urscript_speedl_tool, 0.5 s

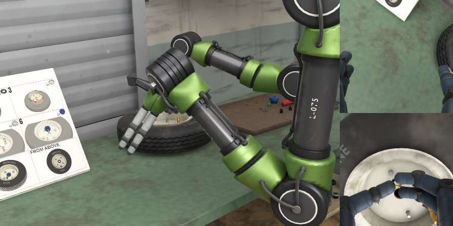R -21 426 1429, 2 99 13, 93 3 -36, 1, tips 0 -10 129, 12 6 131, -12 10 131. L -84 353 1049, -46 81 37, 37 -20 91, 126, tips 0 75 146, 12 -74 146, -12 -74 146. Base. Camera 505, -1 29 96, 100 4 0

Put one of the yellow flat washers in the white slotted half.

speedl(in_tool([0.000, -0.001, 0.002, 0.00, 0.00, -0.01]), a=5) # right
rq_move(255) # right
set_thumb([0.000, 0.000, 0.000]) # right
set_index([0.000, 0.000, 0.000]) # right
set_middle([0.000, 0.000, 0.000]) # right
speedl(in_tool([0.000, 0.001, 0.000, 0.00, 0.00, 0.00]), a=5) # left
rq_move(0) # left
set_thumb([0.000, 0.000, 0.000]) # left
set_index([0.000, 0.000, 0.000]) # left
set_middle([0.000, 0.000, 0.000]) # left
set_base([0.000, 0.000, 0.000])
